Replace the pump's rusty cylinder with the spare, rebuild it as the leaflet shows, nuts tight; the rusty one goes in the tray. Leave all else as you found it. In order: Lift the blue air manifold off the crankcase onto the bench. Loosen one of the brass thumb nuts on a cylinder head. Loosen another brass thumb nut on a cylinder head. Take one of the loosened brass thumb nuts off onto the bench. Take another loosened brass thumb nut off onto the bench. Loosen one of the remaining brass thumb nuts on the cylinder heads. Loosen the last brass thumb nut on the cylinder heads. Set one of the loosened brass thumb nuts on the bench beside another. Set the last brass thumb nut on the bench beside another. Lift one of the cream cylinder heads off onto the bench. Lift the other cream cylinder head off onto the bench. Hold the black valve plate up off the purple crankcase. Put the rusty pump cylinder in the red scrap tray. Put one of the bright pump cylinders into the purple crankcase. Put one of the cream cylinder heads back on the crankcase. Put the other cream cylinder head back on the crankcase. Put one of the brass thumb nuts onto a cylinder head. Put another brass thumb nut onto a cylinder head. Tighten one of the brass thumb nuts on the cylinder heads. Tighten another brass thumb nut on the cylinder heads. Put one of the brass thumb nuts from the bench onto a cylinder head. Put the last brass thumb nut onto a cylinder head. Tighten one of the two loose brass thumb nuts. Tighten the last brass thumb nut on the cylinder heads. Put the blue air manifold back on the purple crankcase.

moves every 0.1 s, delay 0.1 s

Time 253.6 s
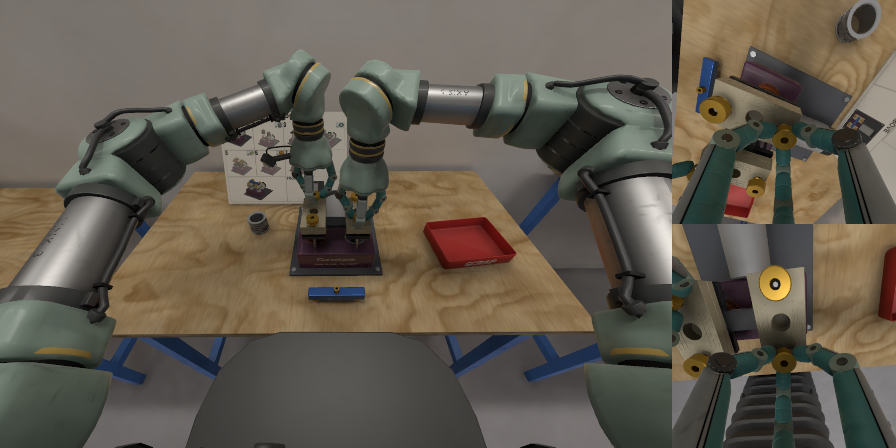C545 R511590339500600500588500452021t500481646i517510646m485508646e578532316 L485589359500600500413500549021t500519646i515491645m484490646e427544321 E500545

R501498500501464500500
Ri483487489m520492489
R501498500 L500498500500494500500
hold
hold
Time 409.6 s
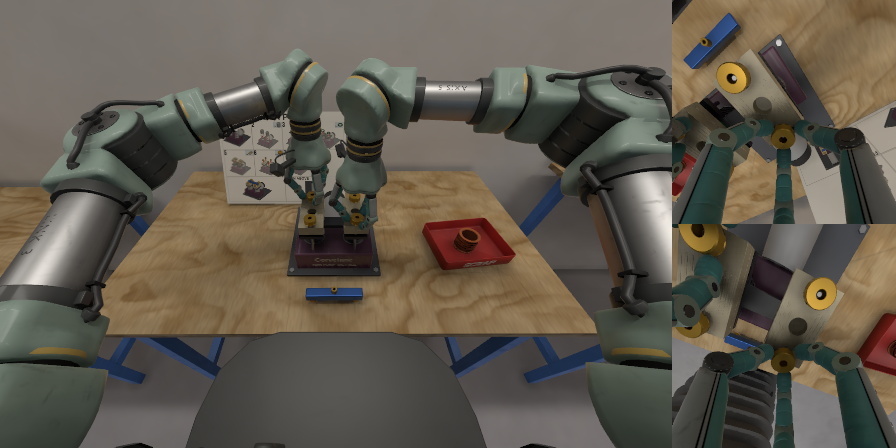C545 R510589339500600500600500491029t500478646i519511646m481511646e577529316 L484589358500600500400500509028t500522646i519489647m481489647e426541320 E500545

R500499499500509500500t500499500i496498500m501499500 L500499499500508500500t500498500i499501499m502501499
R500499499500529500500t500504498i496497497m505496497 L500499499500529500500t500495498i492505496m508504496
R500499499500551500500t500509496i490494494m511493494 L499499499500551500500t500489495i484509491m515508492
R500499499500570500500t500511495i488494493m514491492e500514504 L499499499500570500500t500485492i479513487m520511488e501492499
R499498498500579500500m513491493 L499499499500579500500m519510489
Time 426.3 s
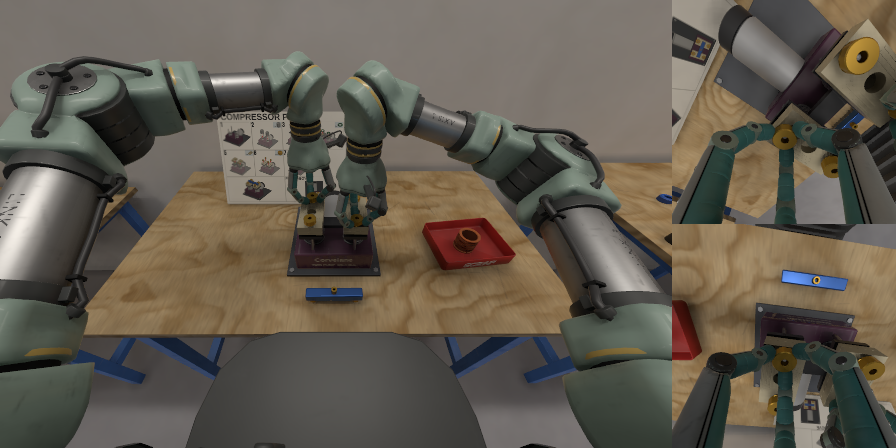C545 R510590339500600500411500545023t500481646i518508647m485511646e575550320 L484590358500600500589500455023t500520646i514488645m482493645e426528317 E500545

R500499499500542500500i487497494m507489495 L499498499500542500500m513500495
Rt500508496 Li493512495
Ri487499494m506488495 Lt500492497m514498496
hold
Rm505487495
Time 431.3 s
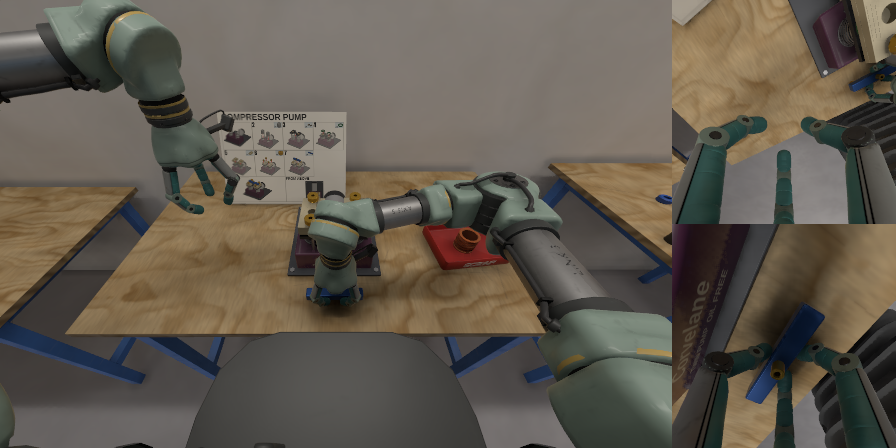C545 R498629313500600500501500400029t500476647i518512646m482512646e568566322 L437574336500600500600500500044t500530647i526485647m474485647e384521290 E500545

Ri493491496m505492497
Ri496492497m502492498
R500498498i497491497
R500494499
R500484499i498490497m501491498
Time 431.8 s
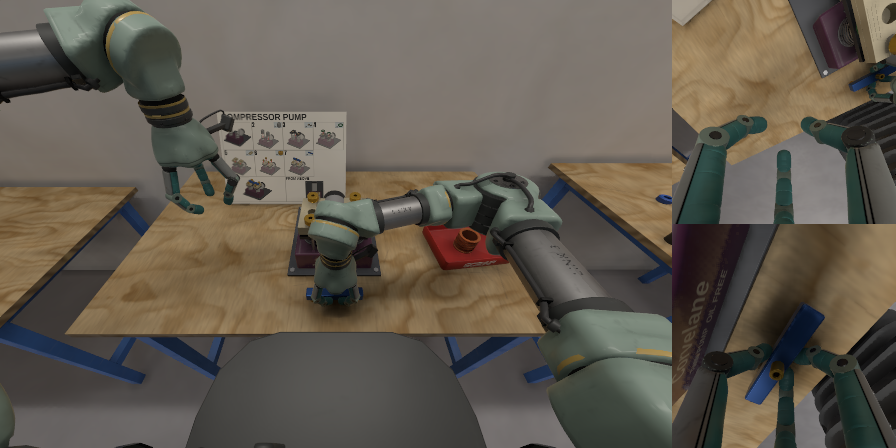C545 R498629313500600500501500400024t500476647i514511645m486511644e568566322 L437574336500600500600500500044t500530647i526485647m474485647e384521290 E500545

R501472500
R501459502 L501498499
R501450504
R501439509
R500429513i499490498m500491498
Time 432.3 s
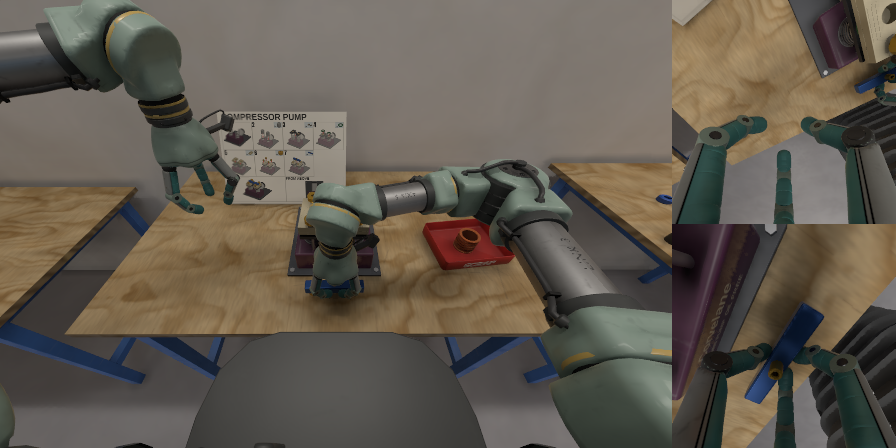C545 R498619313500600500501500400024t500476647i514510644m486510644e568559322 L437574336500600500600500500044t500530647i526485647m474485647e384521290 E500545

R500421516500501499500
R500417518
R500421525
R500429534t500514495i500490498m499491499
R500449549
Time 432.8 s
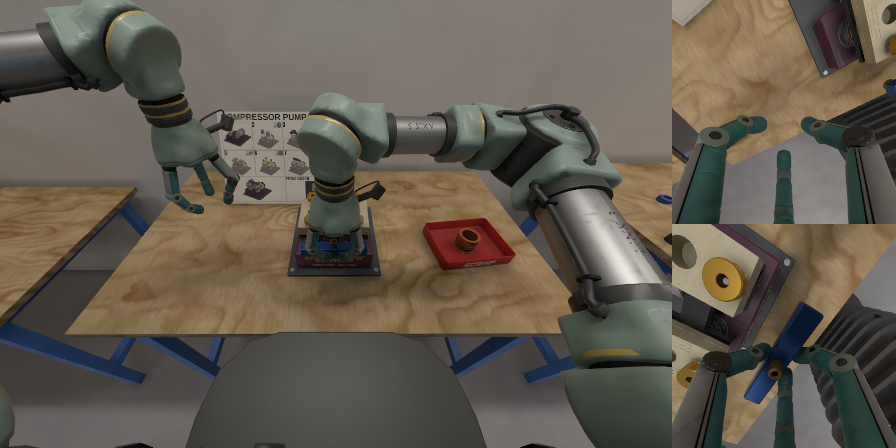C545 R498591320500600500500500400024t500475647i514510645m486510644e568538320 L437574336500600500600500500044t500530647i526485647m474485647e384521290 E500545

R501468560
R501486563
R501497557
R501509540
R501517523
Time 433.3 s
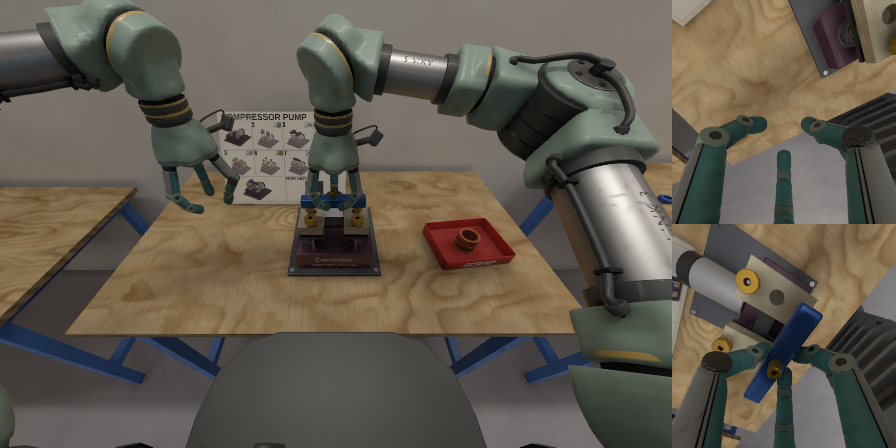C545 R498578341500600499500499400024t500474647i515509645m486509645e563527318 L437574336500600500600500500044t500530647i526485647m474485647e384521290 E500545

R501517509
Rt500516493
hold
hold
R501499499501500501500
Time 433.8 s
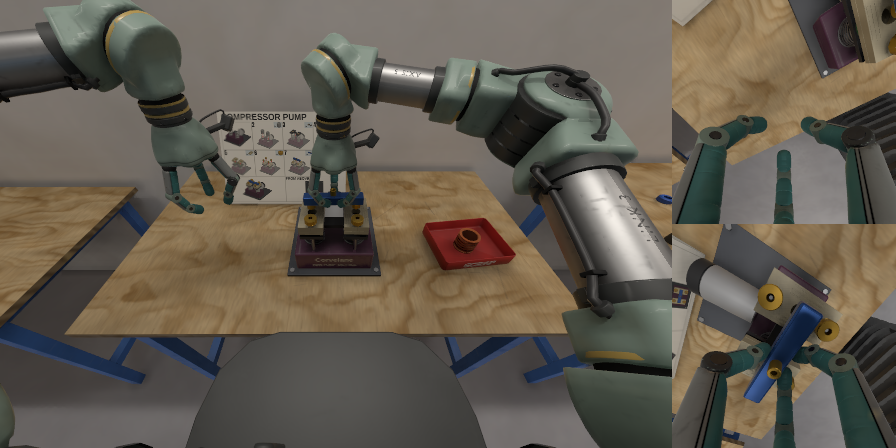C545 R498584347500600500500500400024t500475647i515509645m486509645e562530319 L437573336500600500600500500044t500530647i526485647m474485647e384520290 E500545

hold
hold
hold
R502502498500499500500
R502506497500498500500
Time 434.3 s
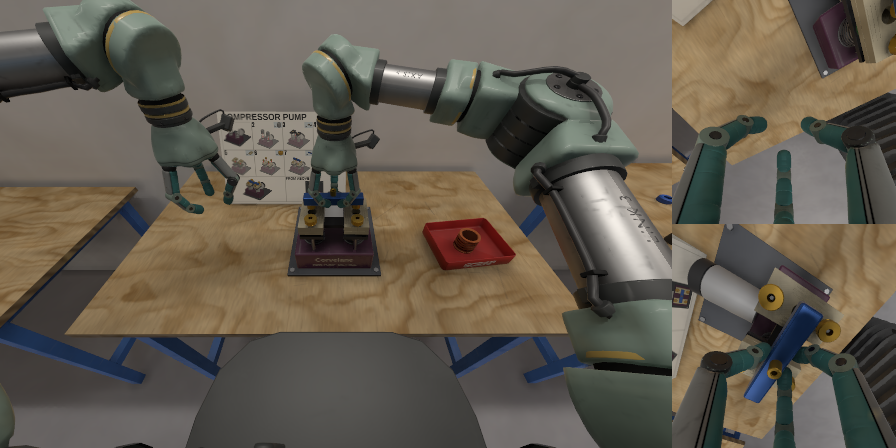C545 R498584347500600500500500400024t500475647i515509645m486509645e563531319 L437573336500600500600500500044t500530647i526485647m474485647e384520290 E500545

R502508497
R502508497
R501507498500499500500e499511503
R501507498
R501508499
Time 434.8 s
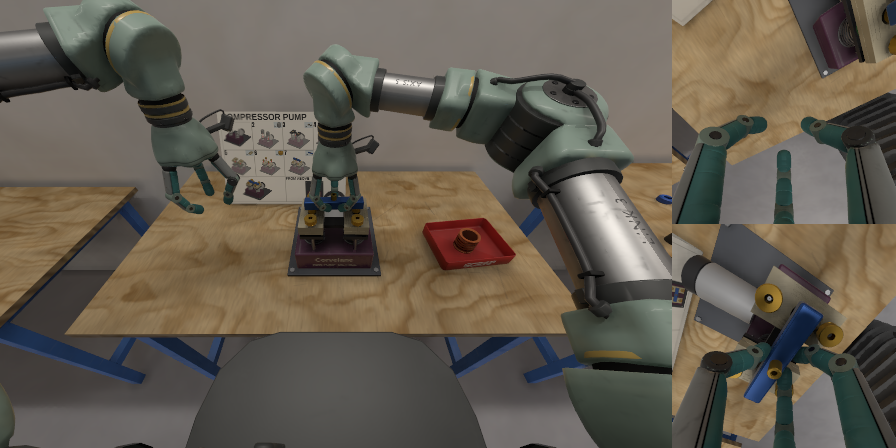C545 R498587347500600500502500400024t500475647i515509645m486509645e563533320 L437574336500600500600500500044t500530647i526485647m474485647e384521290 E500545

R501509499
R501507499
hold
hold
hold
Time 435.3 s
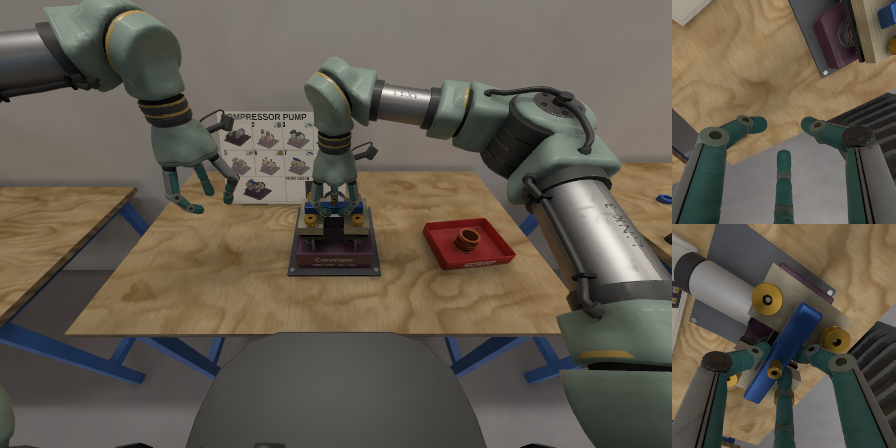C545 R498590347500600500502500400024t500475647i515509645m486509645e563536320 L437573336500600500600500500044t500530647i526485647m474485647e384520290 E500545

Rt500512495i499496498m500496499
Rt500504499i500498500m500498500
R501498499t500499500i501500500m499500500
R501496498t500497500i502500500m498500500
R501485499t500497500i504501500m496501500
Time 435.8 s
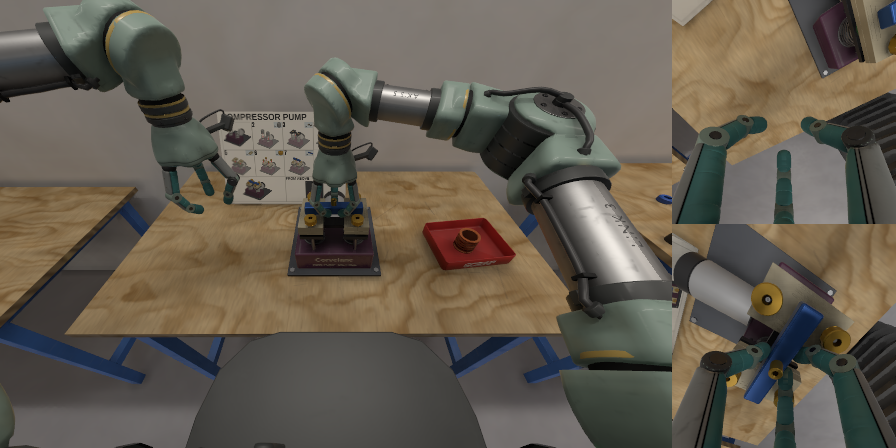C545 R498590347500600500502500400026t500473647i515511645m486511645e563536321 L437573336500600500600500500044t500530647i526485647m474485647e384521290 E500545

R502472498t500496500i504501500m495502500
R507457498500502500500t500493500i511505501m489505501
R516449496500504500500t500496499m490505501
R535455493500509500500i508504501m492504501
R554467489500514500500m496502501
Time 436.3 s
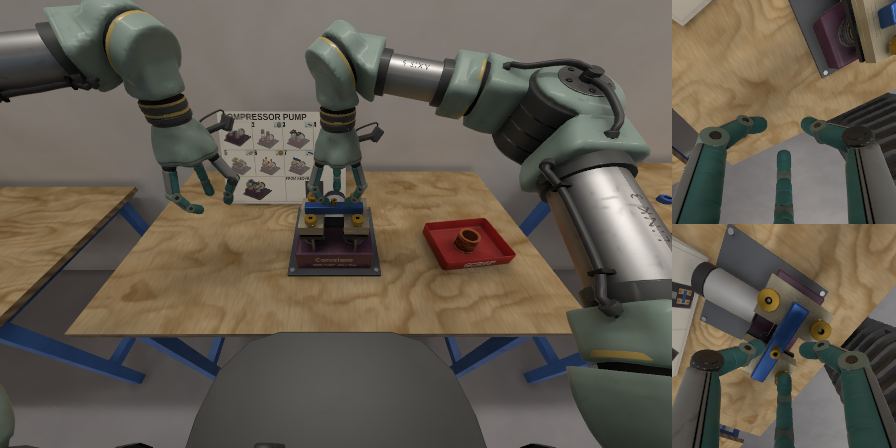C545 R500578346500600500500500400046t500466647i525515646m475515646e564529319 L437574336500600500600500500044t500530647i526485647m474485647e384520290 E500545

R572480487500518500500
R582487485500521500500
R588490484500522500500i501500500m499500500
R589491483500523500500
R587492483499522500500
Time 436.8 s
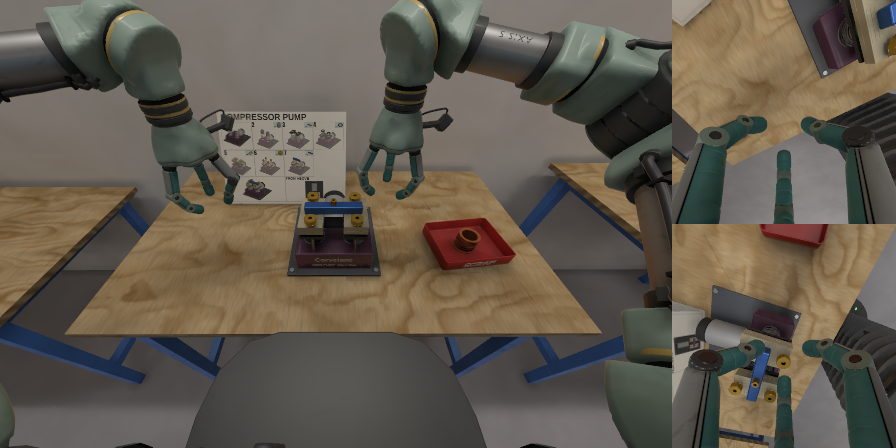C545 R527571342500600501476501403049t500467646i528516646m472517647e586524311 L437573336500600500600500500044t500530647i526485647m474485647e384520290 E500545

R582492484499521500500
R569493486499518499500
R554495489500514499500
R533496493500509499500
R517498496
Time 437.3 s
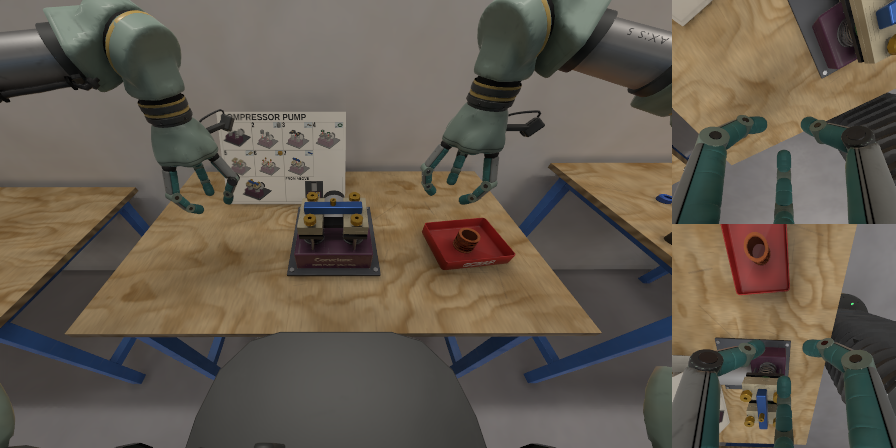C545 R555569337500600500453500412050t500467646i528516646m471517646e609525297 L437573336500600500600500500044t500530647i526485647m474485647e383521290 E500545

hold
hold
hold
hold
hold
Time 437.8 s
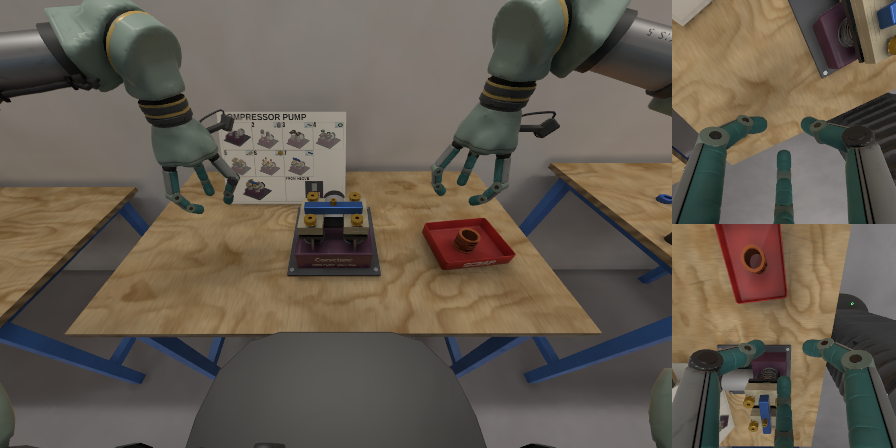C545 R558568337500600500450500413050t500467646i528516646m471517646e612525294 L437573336500600500600500500044t500530647i526485647m474485647e384521290 E500545

hold
hold
R499499499
hold
hold
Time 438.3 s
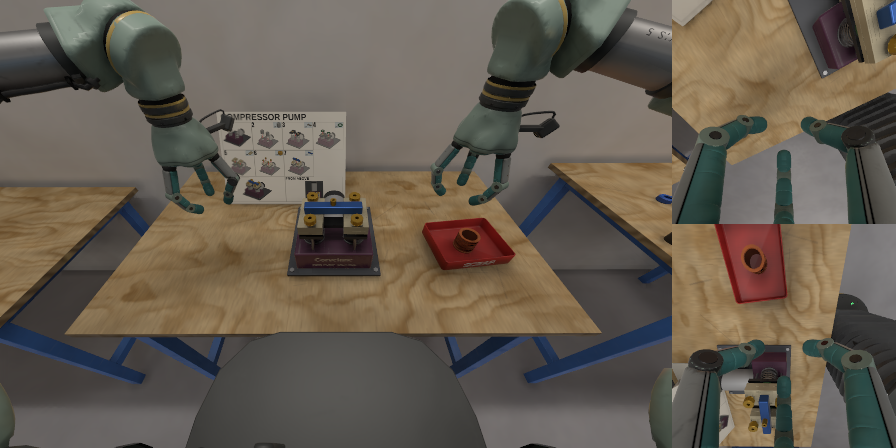C545 R558568337500600500450500413050t500467646i528516646m471517646e612525295 L437573336500600500600500500044t500530647i526485647m474485647e383521290 E500545

done
